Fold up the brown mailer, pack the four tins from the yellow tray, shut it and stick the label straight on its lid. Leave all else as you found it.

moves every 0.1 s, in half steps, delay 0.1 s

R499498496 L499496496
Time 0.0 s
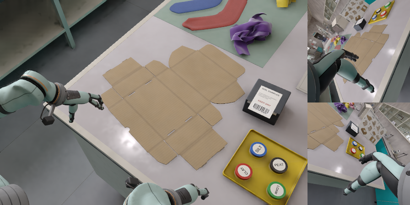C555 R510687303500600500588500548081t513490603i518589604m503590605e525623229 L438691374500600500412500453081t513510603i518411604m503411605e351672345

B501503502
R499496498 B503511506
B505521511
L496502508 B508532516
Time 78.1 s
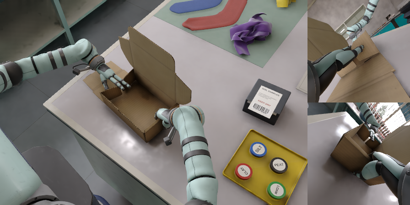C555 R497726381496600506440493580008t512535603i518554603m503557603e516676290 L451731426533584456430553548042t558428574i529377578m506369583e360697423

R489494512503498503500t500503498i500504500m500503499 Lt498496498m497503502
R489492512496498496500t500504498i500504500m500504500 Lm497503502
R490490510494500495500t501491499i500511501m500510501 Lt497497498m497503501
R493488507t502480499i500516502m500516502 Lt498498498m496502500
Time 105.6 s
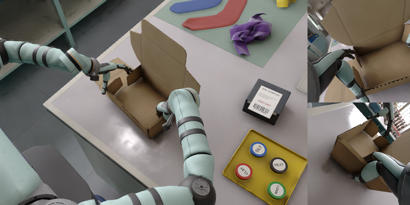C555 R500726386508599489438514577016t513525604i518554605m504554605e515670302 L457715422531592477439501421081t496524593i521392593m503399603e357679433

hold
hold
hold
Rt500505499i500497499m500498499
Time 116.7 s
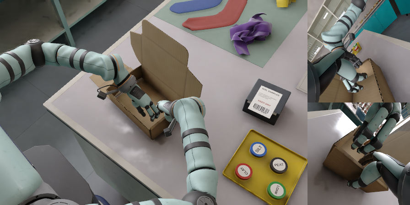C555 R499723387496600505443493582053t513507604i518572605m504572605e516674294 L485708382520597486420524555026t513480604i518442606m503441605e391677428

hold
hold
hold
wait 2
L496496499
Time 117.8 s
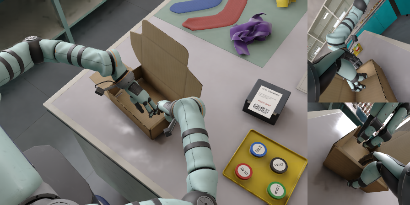C555 R499723387496600505443493582053t513507604i518572605m504572605e516674294 L484705382520597486420524555026t513480604i518442606m503441605e390675429

R500514497496498496500 L458460565500494500500t500509500i500491500m500491500
R499514499496496496500 L452468581501494501500t500513500i500487500m500488500
R500514500494498497500 L452480589
R500512500496498499500 L454490593502498504500m500495500
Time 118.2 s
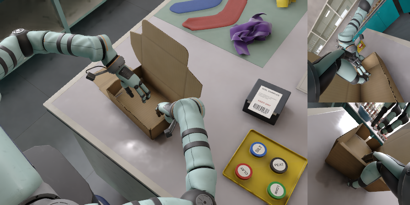C555 R499726387498600503442497581053t513507604i518572605m504572605e515675295 L476699397520597487418524552045t513489604i518431606m503432605e381671434

R500510500497498497500 L455496595502498504500t500502500
R499508499 L454498593501498501500
R500508497497500497500m499500500 L449500592501498501500
R500510497 L444502590501496501500
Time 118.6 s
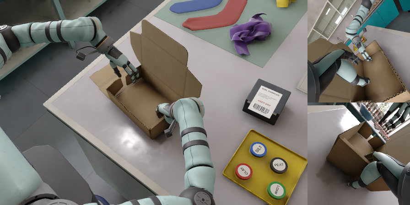C555 R499728387499600501441499581053t513507604i517572605m504572605e515676297 L465699418519598488417522551052t513493604i518428606m503429605e368669436

L442502588501496501500
L442502588500496503500
L445502580
Ri501500500 L466502548
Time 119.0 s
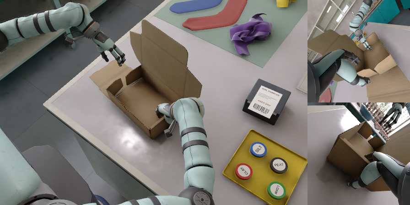C555 R499728387499600501441499581053t513507604i517572605m504572605e515676297 L452699438518598489415521548052t513493604i518428606m503429605e357667436

Rm499501501 L489500515
L500498500
hold
hold
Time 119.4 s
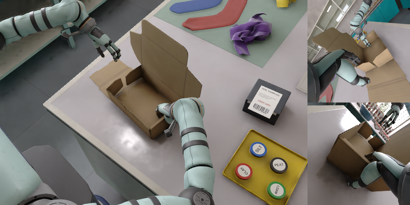C555 R499728387499600501441499581053t513507604i517572605m504572605e515676297 L449700442518598489415521548052t513493604i518428606m503429605e354667436

Rm499501502
L501498499
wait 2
L501498499
Lt500502500i499497500m500504499
Rm499502502 Lt500507501i498492501m500516491
Ri500500501 Lt500513500i496487499m501531475
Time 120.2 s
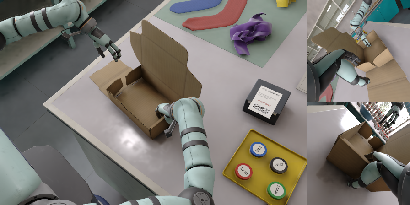C555 R499728387499600501441498581053t513507604i518572605m503572605e515676297 L449700442518598489415521548053t513494604i518426606m503431604e355667436

Lt500514499i496487498m502529463
Lt500510498m502516469
hold
Ri500500499 Lm500501493
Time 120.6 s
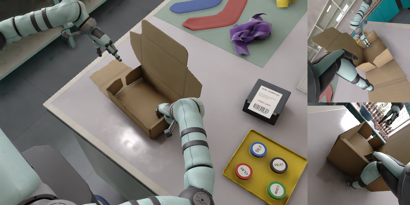C555 R499727387499600501441498581053t513507604i518572606m503572605e515676297 L449700442518598489415521548059t513509604i513411604m505463566e355667436

hold
Rm499503501 L499500504t500493501i499502501m500500499
L484514526t500490498i499508501
L468530546t501486492i500511496
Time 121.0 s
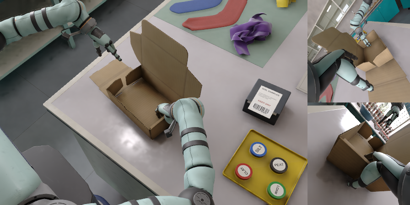C555 R499728387499600501441498581053t513507604i518572605m503572605e515676297 L449700443518598489415521548055t512506604i513413604m505464562e355667436

L466546548t500487487i500512490
Rm499503502 L472556539t500490489i500511487
L477564530t499496494i500506492
L481568523t500498498i500503496
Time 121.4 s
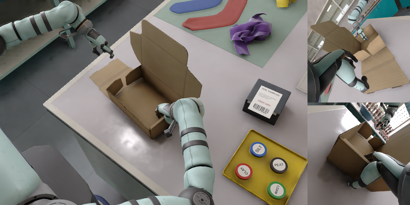C555 R499728387499600501441499581053t513507604i518572605m503572605e515676297 L442712453518598489415521548031t513490592i513430594m505463563e353672435

L488574513t500497499i500502499
Rt500500501 L496572504t501492499i501507499m500500498
R501510499 L500544500t500498500i500500499m499500500
Lt500502500i500499499m500500501
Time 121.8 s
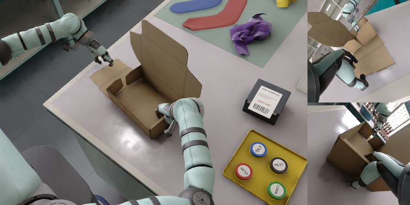C555 R499728387499600501441498581053t513506605i518572605m503572605e515676297 L439728455518598488415521548024t513485590i513435592m505463562e355680432

Rt500501500 Lm500500501
Rt500504500i500495500m500499501 Li500499500
Rt501514499i499489500m500495500 L500498500
Rt501522497i499484498m500491499
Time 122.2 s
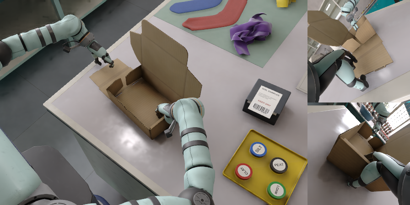C555 R499728387499600501441498581050t513508605i518569605m504572605e515676297 L439728455518598489415521548028t513489590i513432591m505463563e355681432

Rt501513498i499490499m500494499
Rt500501500i500495500m500497500 L500498500
Rt500495501i500500501m500502501
Rt500493501i500502501m500503501
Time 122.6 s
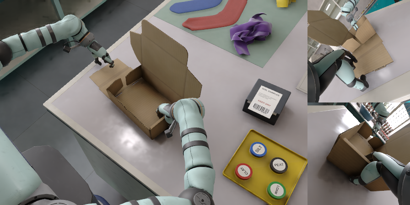C555 R499728387499600501441498581035t513517604i517564605m504566604e515676297 L439728455518598489415521548028t513489590i513432591m505463563e355681432

Rt500493500i500503500m500504500
Rt500494500i500504501
Rt500495500i500505501m500504501 L500502500
Rt500496500 L503512500501500499500
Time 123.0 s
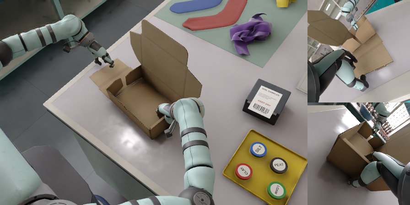C555 R499728387499600501441499581045t513509605i517564605m504569604e515676297 L439728455518598489415521548028t513489590i513432591m505463563e355681432

Rt500497500i500506501 L506516497
L508508491
L509500487
Rt500498499 L511500488
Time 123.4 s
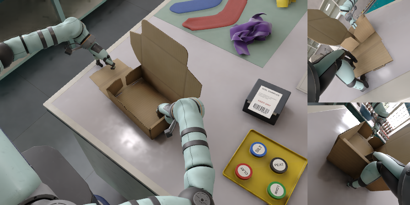C555 R499728387499600501441499581049t513505605i517564605m504569605e515676297 L441730454518598490415521548028t513489590i513432591m505463563e356682431

L508498491
Rt500499500 L507492493
L505484494497500494500t501499500
L503476494493500488500e492498500
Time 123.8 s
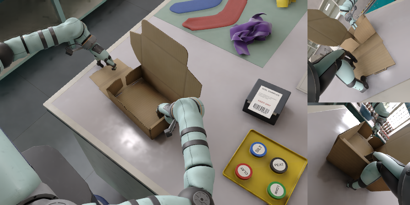C555 R499728387499600501441499581050t513504604i517563605m504569605e515676297 L442730453519598490415521548030t512491591i513432591m505463563e356682432

L503472494488500481500t501497499
L504468493485500475500t502497499
Ri500507500 L507464490483500471500
L511460485483500471500t502496498
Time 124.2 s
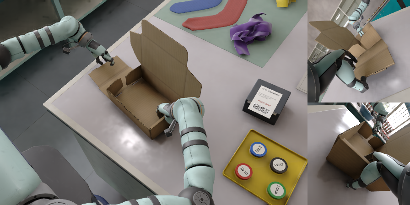C555 R499728387499600501441499581050t513504605i517563605m504569605e515676297 L442723453534592481420539546031t512491591i513432591m505463563e353683431

L516460480488498481500t502496498e498520490
L523462472497500497500e503508497
L531468466506500511500t502497499
L537474463511500521500
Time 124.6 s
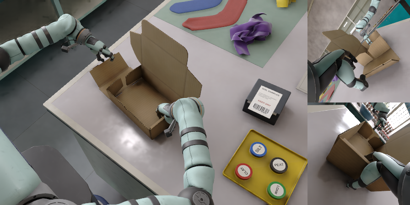C555 R499728387499600501441499581051t513504605i517565605m504569605e515676297 L445715449541588477423547544027t513487590i513432591m505463563e352685430

L529484469510500518500t501500500
L512492487506500508500t500502500
L500494497t499503501
hold
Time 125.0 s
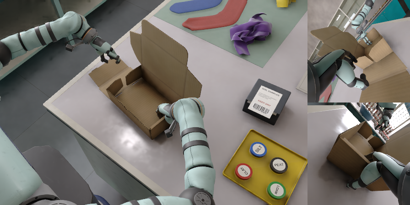C555 R500728387499600501441499581052t513504605i517566605m504570605e515676297 L450712444531593483419536546027t514487590i513432591m505463563e354681432

hold
hold
L480510525503500506500
L459522547507498512500
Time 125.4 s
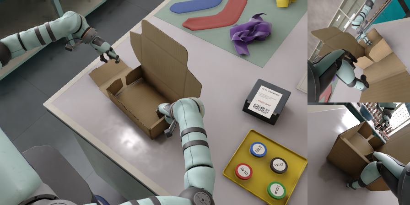C555 R499728387499600501441499581052t513504605i517566605m504570605e515676297 L449712445531594483419535547029t513489591i513432591m505463563e354681432

L459532547508498515500
L466540536506500514500
L478552523506500511500
L489558512506500508500
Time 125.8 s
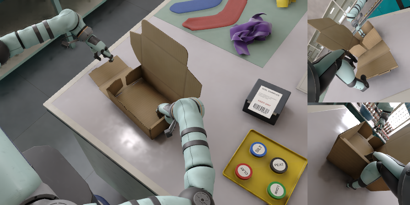C555 R499728387499600501441499581052t513504605i517566605m504569605e515676297 L440721455522597488415525547029t513489591i513432591m505463563e353680432

L496538504
hold
L501500499501500501500
hold
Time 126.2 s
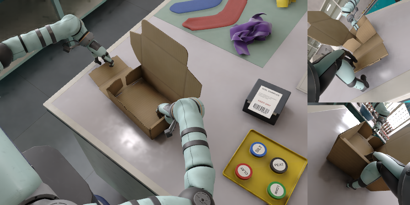C555 R499728387499600501441499581052t513504605i517566605m504569605e515676297 L439728456519598490415521548029t513489591i513432591m505463563e355682431

hold
L500508497
L503518494
L507514493
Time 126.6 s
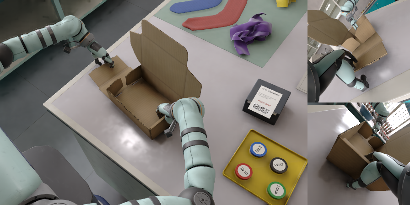C555 R499728387499600501441499581052t513504605i517566605m504569605e515676297 L440730455518598490415521548029t513489591i513432591m505463563e355683431

L510504490
L509502487501502501500
L508500488
L508494491
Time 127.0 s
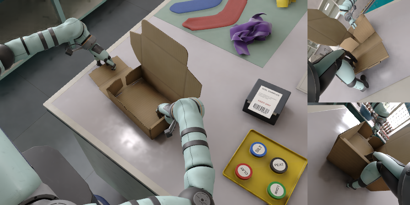C555 R499728387499600501441499581052t513504605i517566605m504569605e515676297 L441731454518598491415520549029t513489591i513432591m505463563e356684431

L505488494499500499500
L501480496494500492500
L499476499488500483500
L499472499486500476500
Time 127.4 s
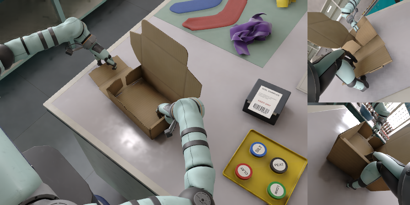C555 R499728387499600501441499581052t513504605i517566605m504569605e515676297 L442728452522597487416525548029t513489591i513432591m505463563e356684431

L500468497486500474500
L503464494484500474500
L507462490485500475500e497508494
L514462483494500489500
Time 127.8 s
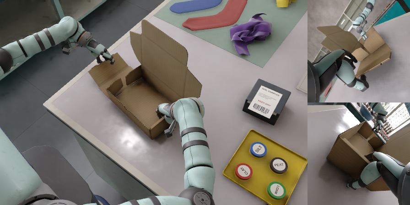C555 R499728387499600501441499581052t513504605i517566605m504569605e515676297 L443720451540589477423546544029t513489591i513432591m505463563e353687429

L522462477503500506500
L529468469509500517500
L530476468512500522500
L519486480509500517500
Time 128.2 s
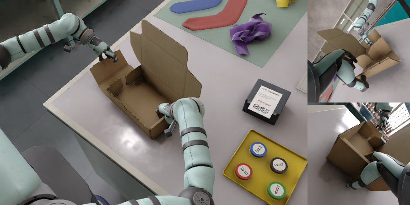C555 R499728387499600501441499581052t513504605i517566605m504569605e515676297 L448713446535591480421540545029t513489591i513432591m505463563e353683431

hold
hold
hold
L518492484509500514500
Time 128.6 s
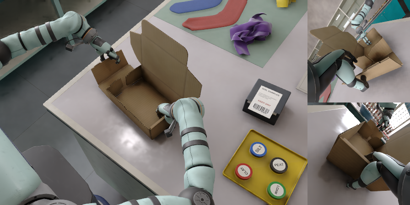C555 R499728387499600501441499581052t513504605i517566605m504569605e515676297 L450712444530594482419535546029t513489591i513432591m505463563e354680432

L533486468516500526500t500499499
L537472463512500519500t499499499
L537460461
L542456452
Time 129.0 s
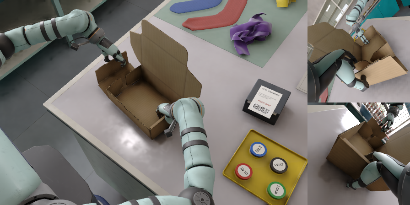C555 R499728387499600501441499581052t513504605i517566605m504569605e515676297 L456708438518598490415520549029t513489590i513432591m505463563e360675435

L542456452
L508456488497496497500
L468456531496492493500
L448458550495494490500
